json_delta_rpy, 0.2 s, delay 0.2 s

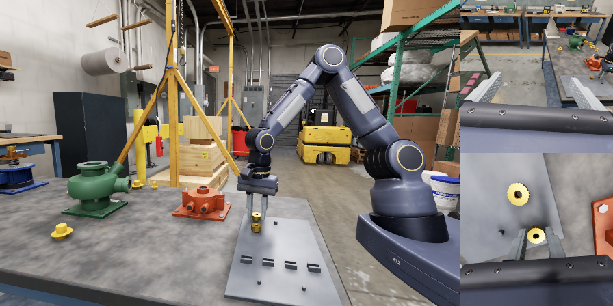R 420 -320 857, 0 0 -100, 76 -65 0, 30. L 274 298 1201, 84 -48 -24, -51 -86 -7, 110. Base. Camera 682 234 1145, -30 -94 -17, -95 30 2

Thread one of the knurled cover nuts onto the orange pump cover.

{"right": {"position": {"x": -0.2, "y": -0.3, "z": 7.5}, "grip": 0.00}}
